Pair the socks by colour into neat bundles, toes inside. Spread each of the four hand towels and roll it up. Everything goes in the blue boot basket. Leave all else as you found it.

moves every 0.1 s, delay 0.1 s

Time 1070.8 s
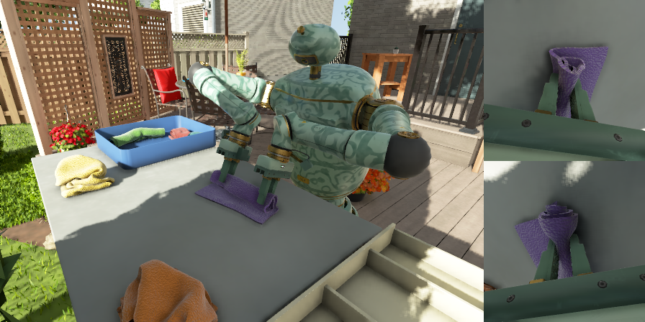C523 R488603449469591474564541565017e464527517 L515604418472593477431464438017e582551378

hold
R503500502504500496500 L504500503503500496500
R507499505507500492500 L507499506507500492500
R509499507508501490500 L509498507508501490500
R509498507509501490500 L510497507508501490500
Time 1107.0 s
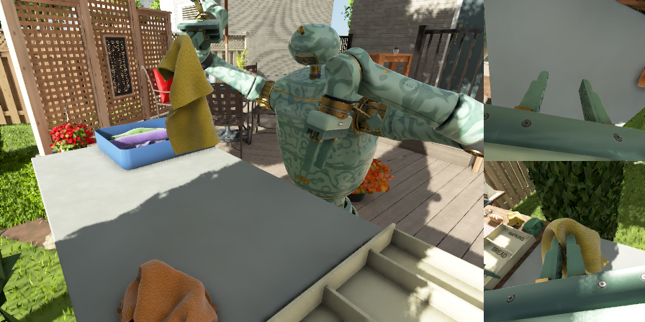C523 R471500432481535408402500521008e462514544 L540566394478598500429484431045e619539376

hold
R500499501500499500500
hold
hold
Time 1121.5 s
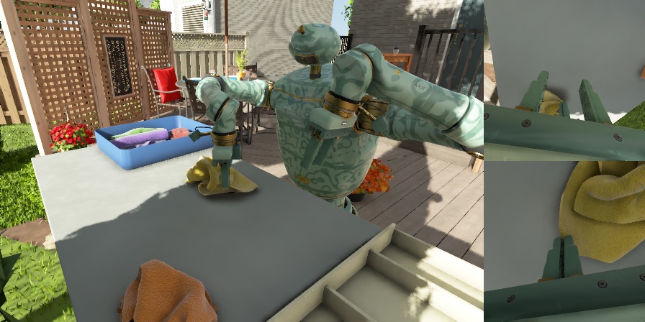C523 R491590425503600498512501599003e473533498 L539563392471595513428487432045e621540377

R495466509495508495500 L495493499509502505500
R495464509495508494500 L494493499510502505500
R495464509495508494500 L494492499509501505500
R495464509495508493500 L494492500509501505500
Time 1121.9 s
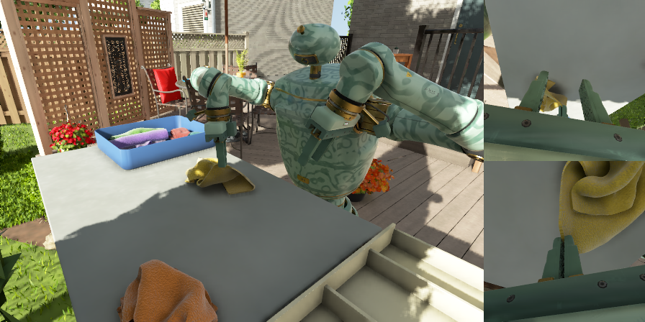C523 R489575429510599489524508597003e469528507 L536560392465590526427491433045e622542377

R494464509495508493500 L494492500509502505500
R494464509495508494500 L494492499509502505500
R495464509494508494500 L494492499509501505500
R495464509494508494500 L495491499509501505500
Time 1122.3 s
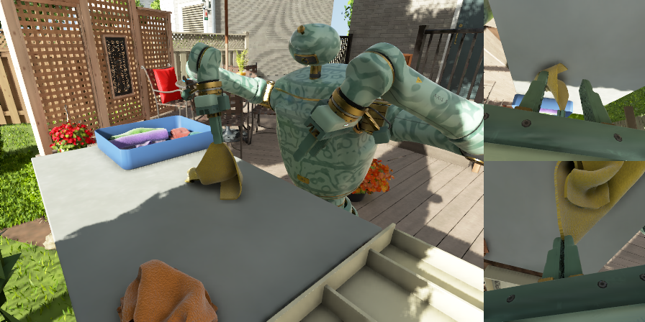C523 R486560433517596480537513592003e466524515 L533557391460583539426495433045e621543376

R494464509495508494500 L495491499509501505500
R494464509495507494500 L494492499509501505500
R495464508495507494500 L494492500509502505500
R495464505494506496500 L492493502507501505500
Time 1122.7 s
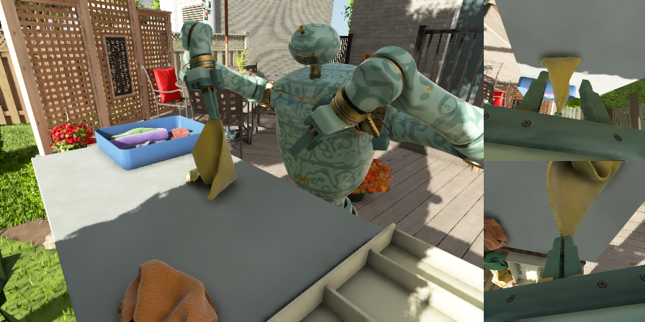C523 R483544437523592469548517586003e465519521 L531553390455573551425499434045e620545376

R495465502493506498500 L490494504505500504500
R496464501492505499500 L490495505505500504500
R496464501492505499500 L490495506505500504500
R497464500492505499500 L490494505505500504500
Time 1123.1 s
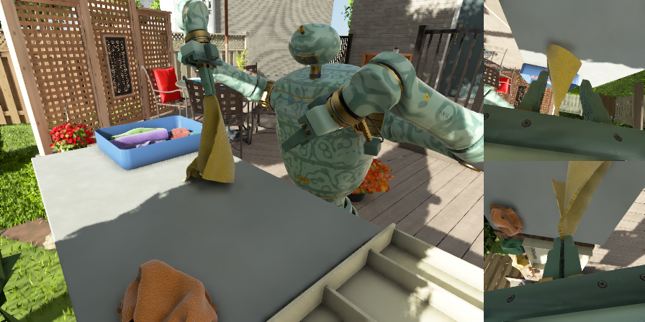C523 R481528438523588458556524580003e466515525 L526551392451565557424500435045e618546375

R496464500492505500500 L489494505504500504500
R496464501492504500500 L489495505504500505500
R496464501492505499500 L490495505505500505500
R496464501492505499500 L490495505505500504500
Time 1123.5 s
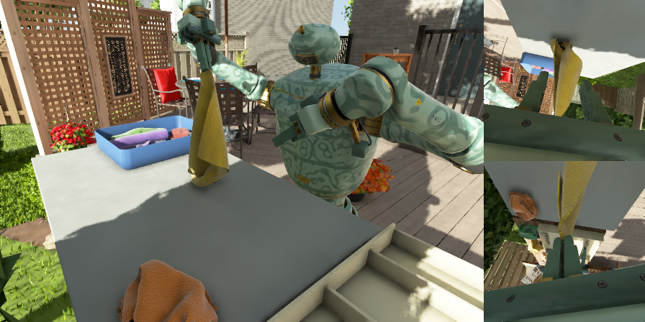C523 R479512438521582446561532572003e469509526 L521549394447558562424499435045e615548375

R496463501492505500500 L489494505505500504500
R495464501492505500500 L489494505504500504500
R495464501492505499500 L490495505504499504500
R496464501492505499500 L490495505505499504500
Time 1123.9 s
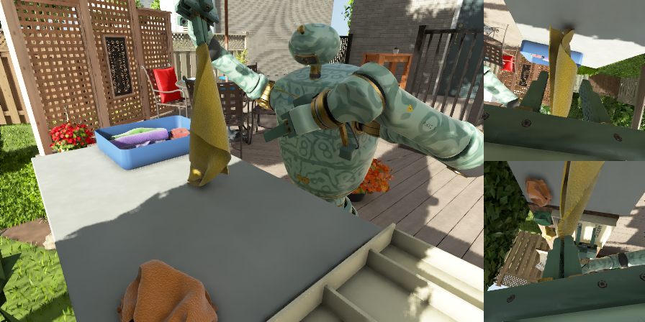C523 R477496438517575436567539563003e473504527 L516546396444550565424500435045e613549375

R497466501493504500500 L491494505505500504500
R498478501495503500500 L495496503503500503500
L499499501
hold
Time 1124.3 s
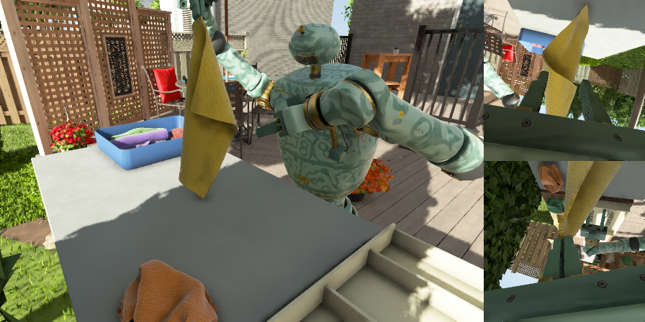C523 R476485438514569429570543557003e476500526 L513545398441544568424500435045e611551375

hold
hold
hold
hold
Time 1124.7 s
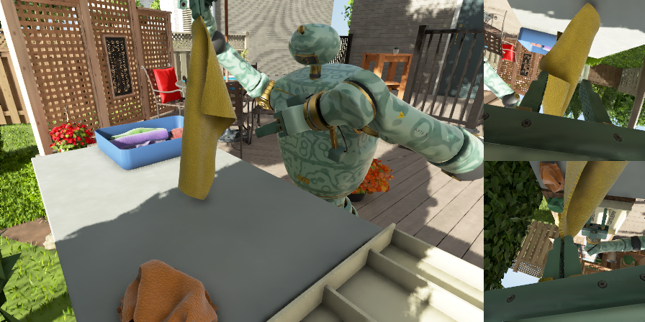C523 R476485438514569429570543557003e475500526 L513545398441544568424500434045e611551375

hold
hold
hold
hold
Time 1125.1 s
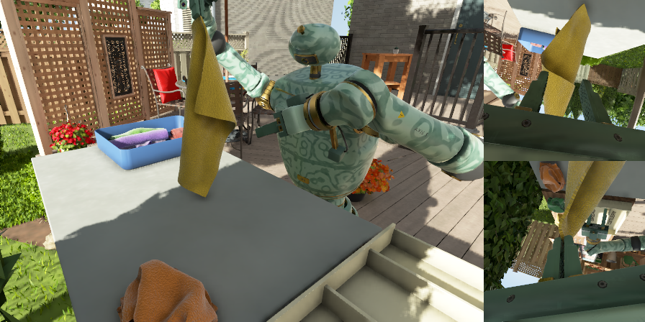C523 R476485438514569429570543557003e475500526 L513545398441544568424500434045e611551375

hold
hold
hold
hold
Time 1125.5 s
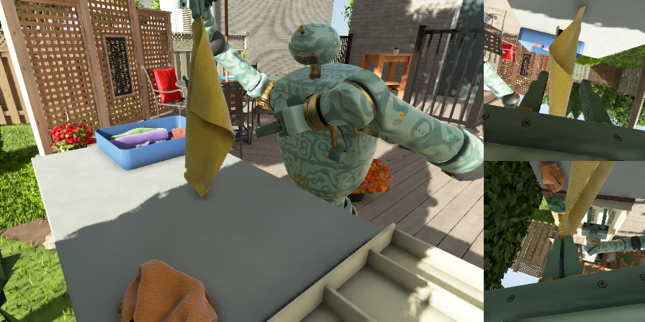C523 R476485438514569429570543557003e475500526 L513545398441544568424500434045e611551375

hold
hold
hold
hold
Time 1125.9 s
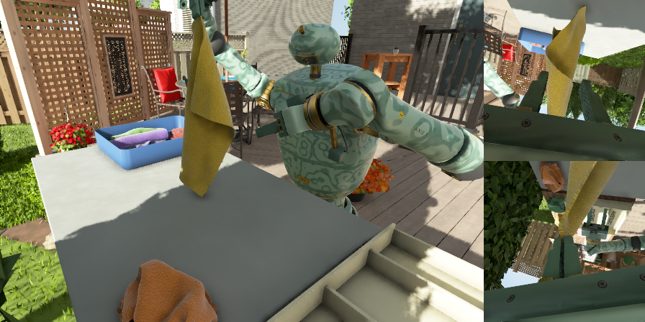C523 R476485438514569429570543557003e475500526 L513545398441544568424500434045e611551375

hold
hold
hold
hold
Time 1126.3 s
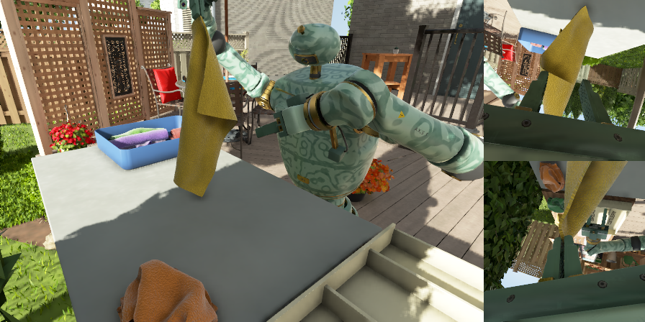C523 R476485438514569429570543557003e475500526 L513545398441544568424500434045e611551375

hold
hold
hold
hold
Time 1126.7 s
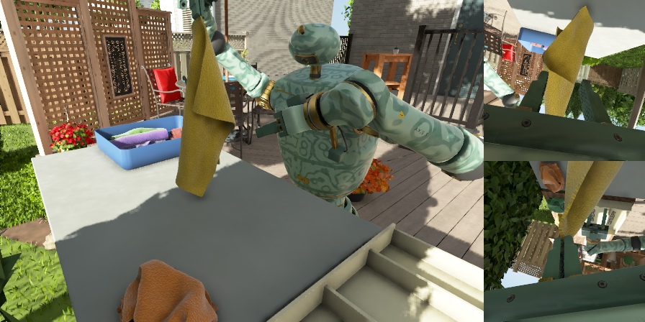C523 R476485438514569429570543557003e475500526 L513545398441544568424500434045e611551375

hold
hold
hold
hold
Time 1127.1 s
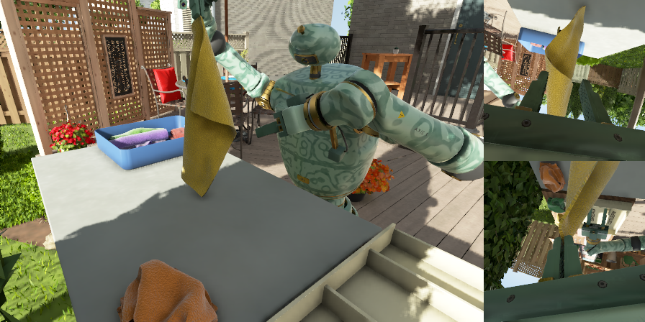C523 R476485438514569429570543557003e475500526 L513545398441544568424500434045e611551375

hold
hold
hold
hold
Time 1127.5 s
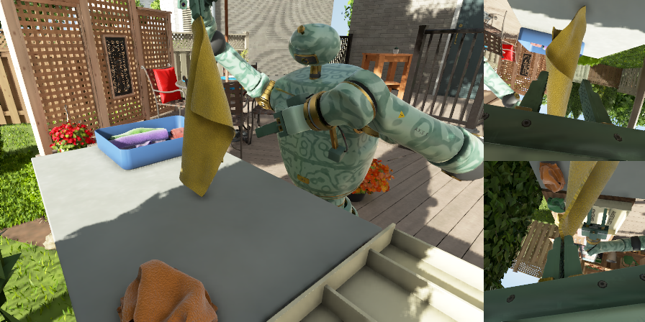C523 R476485438514569429570543557003e475500526 L513545398441544568424500434045e611551375

hold
hold
hold
hold
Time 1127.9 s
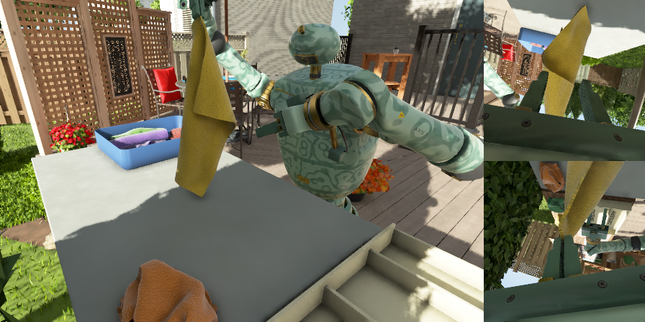C523 R476485438514569429570543557003e475500526 L513545398441544568424500434045e611551375

hold
hold
hold
hold
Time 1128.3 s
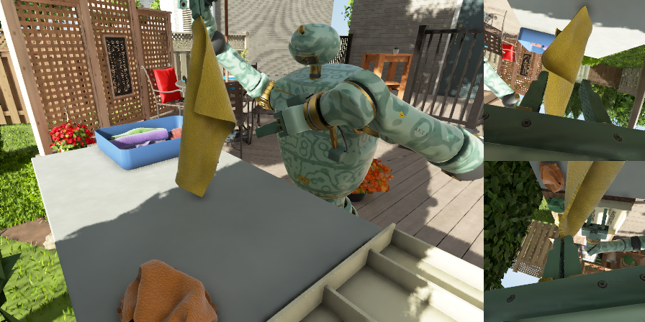C523 R476485438514569429570543557003e475500526 L513545398441544568424500434045e611551375

hold
hold
hold
hold
